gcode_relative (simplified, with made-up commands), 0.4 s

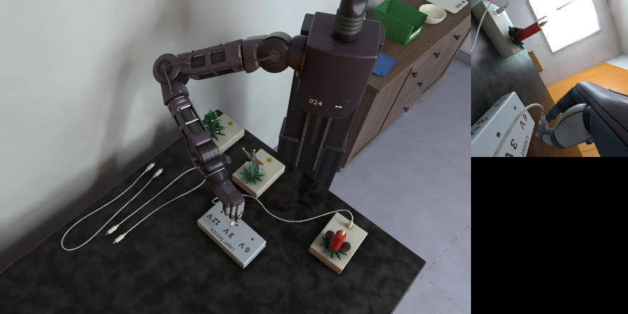R 419 -184 1114, 47 13 -87, 38 87 33, 1, tips 14 30 105, 13 51 106, 6 37 56, -8 35 50, -18 34 45. Base. Camera 856 -52 2071, -55 -16 -82, -28 96 0

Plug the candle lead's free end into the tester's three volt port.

G91 G1 X0.1 Y-4.0 Z-0.8 A8.5 B10.2 C-8.1 S0.3
